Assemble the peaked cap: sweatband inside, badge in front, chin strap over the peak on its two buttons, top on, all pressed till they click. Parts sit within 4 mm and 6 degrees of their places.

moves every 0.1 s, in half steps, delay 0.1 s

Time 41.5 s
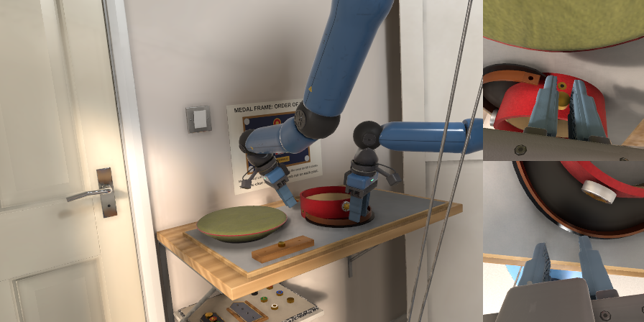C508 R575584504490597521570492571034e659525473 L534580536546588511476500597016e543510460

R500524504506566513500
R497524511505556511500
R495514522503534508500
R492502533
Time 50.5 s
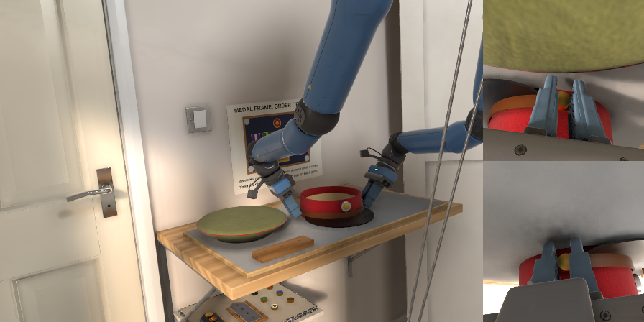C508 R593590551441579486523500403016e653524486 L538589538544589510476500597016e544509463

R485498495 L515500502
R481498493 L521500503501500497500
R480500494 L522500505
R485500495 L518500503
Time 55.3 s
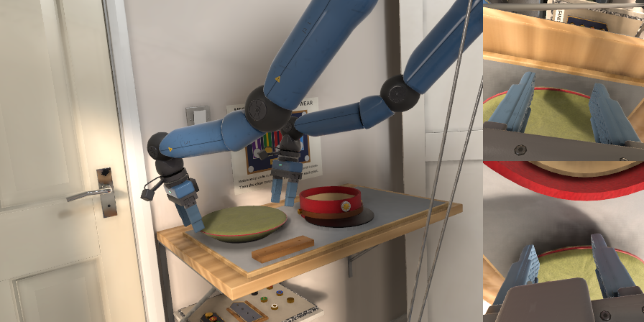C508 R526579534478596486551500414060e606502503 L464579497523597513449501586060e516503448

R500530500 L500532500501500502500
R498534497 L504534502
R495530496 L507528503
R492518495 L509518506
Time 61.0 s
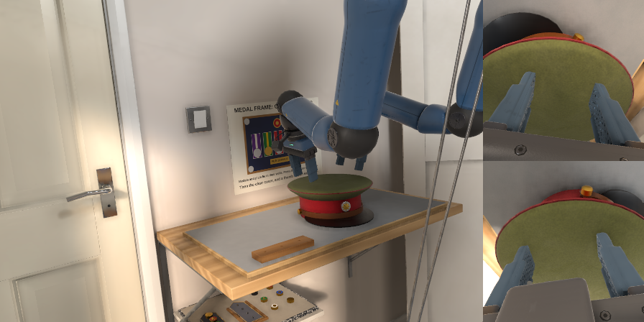C508 R588556557470595500551516415086e648522490 L544556530514595526449484585060e559522439

R579472517513500509500 L451472436514500508500
R563478515510500505500 L459478450509500506500
R545486512508500505500 L468486464506500506500
R531490509505500504500 L477490474505500504500
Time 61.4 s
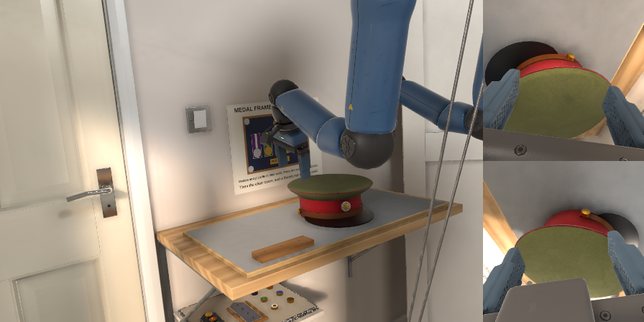C508 R604550560464593510549528417094e654524484 L534550517509593536450473582094e561524428

R518494505503500501500 L487494487
hold
hold
hold
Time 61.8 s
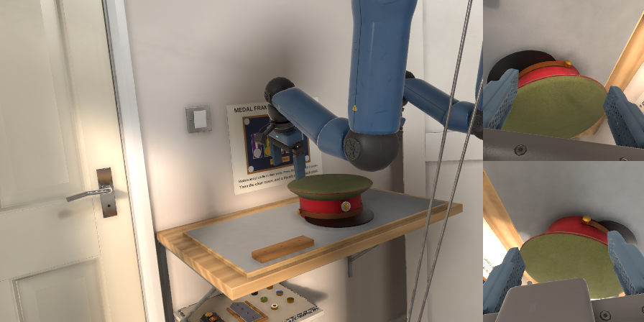C508 R607549561463592511549530418094e654524484 L531549515507592537450471582094e561524427

hold
hold
hold
hold
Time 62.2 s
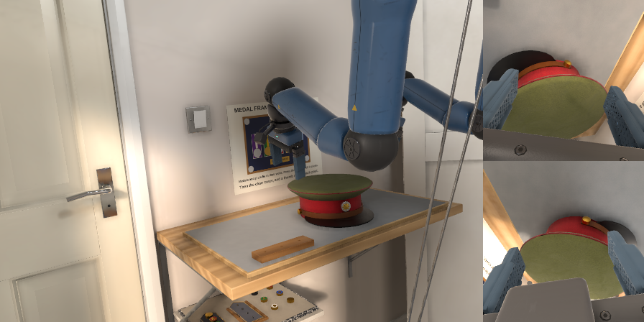C508 R607549561463592511549529418094e654524484 L531549515507593537450471582094e561524427

hold
hold
hold
hold
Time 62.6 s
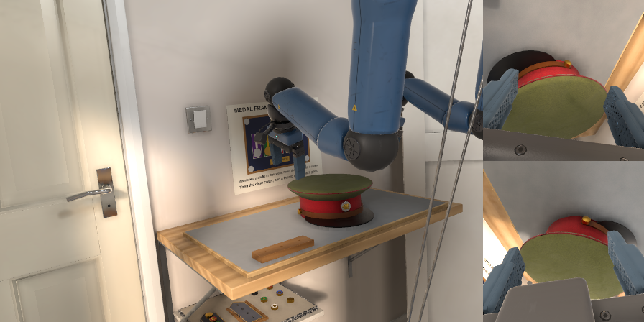C508 R607549561463592511549529418094e654524484 L531549515507593537450471582094e561524427

done
